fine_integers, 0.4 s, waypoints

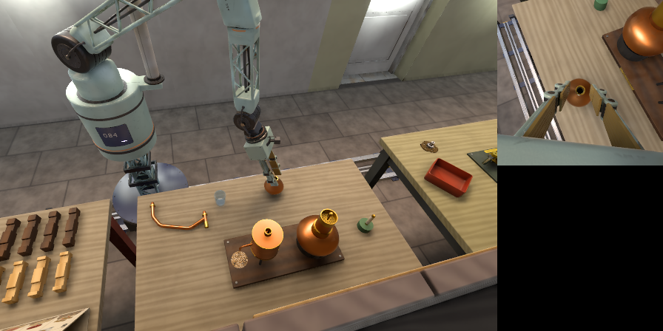R 445 666 116, 23 36 -90, 85 -53 0, 53. Base. Camera 1067 343 1027, -60 19 -78, 24 97 5
44456,66643,11594,-25134,-13891,-5693,5345,0,0,0

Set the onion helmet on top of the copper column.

44456,66643,11194,-25125,-13886,-5716,1866,2,8,0
